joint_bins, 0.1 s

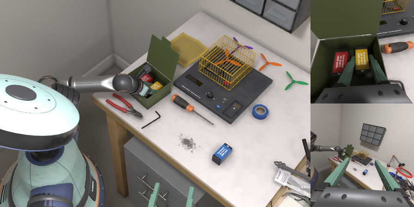R joints 37 26 9 127 -80 84 -22, 379 -113 376, 26 96 -11, 96 -24 15, 80. L joints -33 44 28 126 -162 71 51, 354 519 24, 53 45 -72, 65 -76 1, 43. Torso joints 382. Camera 312 -649 1445, 2 61 -79, 100 -4 0

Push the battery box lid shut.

128 128 128 128 128 128 128 255 128 128 130 129 129 130 128 161 128
